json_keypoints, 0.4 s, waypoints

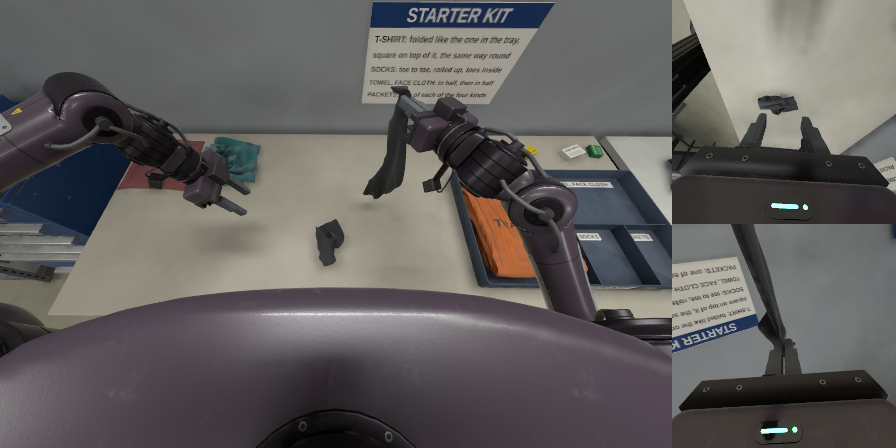R 522 -138 432, 90 41 -13, -39 91 18, 2. L 415 228 252, 1 -44 -90, 100 3 0, 49. Base. Head 0 63. Camera 117 1 713, 45 0 -89, 0 -100 0
{"right": {"points": [413.6, -187.6, 447.1, 526.3, -148.6, 429.9, 517.7, -128.3, 433.8]}, "left": {"points": [413.3, 280.3, 359.6, 449.2, 229.1, 251.6, 380.1, 226.9, 251.7]}, "base": [0.0, 0.0, 0.000], "head": [-0.001, 1.100]}

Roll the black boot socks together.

{"right": {"points": [420.4, -190.9, 443.4, 537.3, -164.9, 431.2, 531.4, -145.8, 431.3]}, "left": {"points": [412.9, 281.0, 359.5, 449.2, 230.0, 251.5, 380.2, 227.8, 251.4]}, "head": [0.001, 1.099]}
